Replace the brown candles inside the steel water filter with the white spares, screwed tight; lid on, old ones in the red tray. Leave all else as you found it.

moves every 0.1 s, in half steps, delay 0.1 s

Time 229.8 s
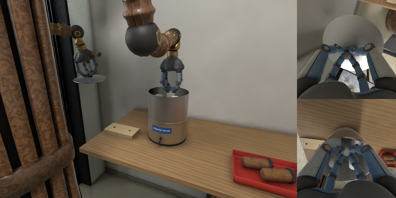C519 R532562483500600499531499405023t500479679i522502680m500522679r478500679e495496386 L396550545506594532560522423027t500524676i523500676m500477676r476500676e306464467

R502512494502562501500m499500500 Lt501478486
R501512496500526500500i498499499 Lt501478486
Ri497499499 Lt501478486
Rr505498498 Lt501478486
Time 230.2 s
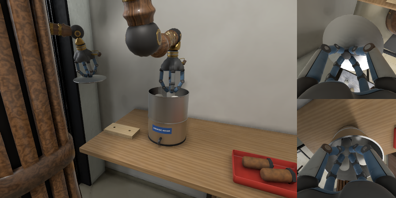C519 R532562483500600499495499400023t500479679i522502679m501522679r478500679e495496386 L396550545506594532560523423027t500524676i523500676m500477676r476500676e306464467

Ri497498499 Lt501478487
R502502494 Lt501478487
R502490494501498498500i496498498 Lt501478487
R501488496503468499500i496498498 Lt501478486
R501492496500432500500i500499500r501500500 Lt501478486
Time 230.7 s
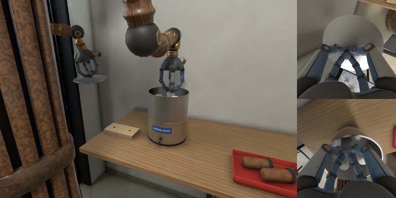C519 R532560483501600500499500400023t500479679i520500678m500522679r482499678e495497386 L397550545506595532560522423027t500524676i523500676m500477676r476500676e306464467

R501498496500412500500i502500501r497501501 Lt501478486
R501498496500408500500t500499500 Lt501478486
R499500497500408500500r497501501 Lt501478487
R501500498499408502500 Lt501478487
